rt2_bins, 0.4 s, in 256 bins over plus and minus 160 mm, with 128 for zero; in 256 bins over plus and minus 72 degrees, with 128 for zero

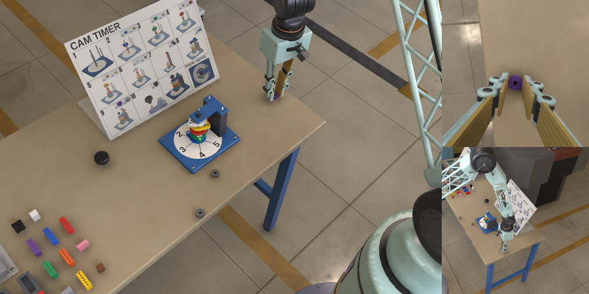R 656 -252 833, 0 0 -100, 21 98 0, 26. Camera 85 585 1860, 41 -43 -80, -68 -73 5

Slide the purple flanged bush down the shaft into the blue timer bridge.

0 128 131 142 128 128 130 232
